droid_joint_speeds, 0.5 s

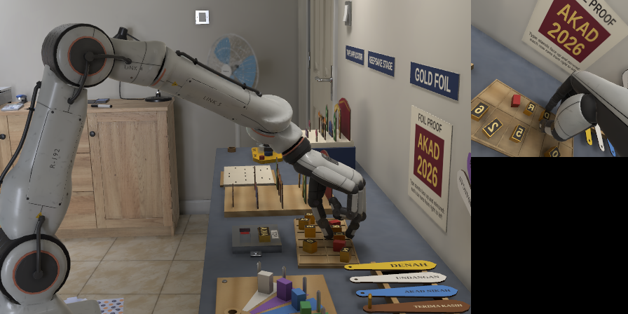R joints -12 13 104 -52 42 54, 693 60 840, 5 -2 -100, 90 -43 5, 10, tips 21 44 177, 22 89 178, 9 61 106, -14 57 94, -30 56 85. Torso joints 320. Base. Camera 86 -990 1298, 33 92 -23, 94 -34 -3

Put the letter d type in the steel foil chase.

[0.00, 0.00, 0.00, -0.01, -0.01, 0.01, 1.00, 0.006, 0.054, -0.020, 0.010, -0.053, -0.020, 0.000, -0.002, -0.010, 0.001, 0.000, -0.008, 0.000, 0.000, -0.009, 0.000, 0.000, 0.000, 0.000]
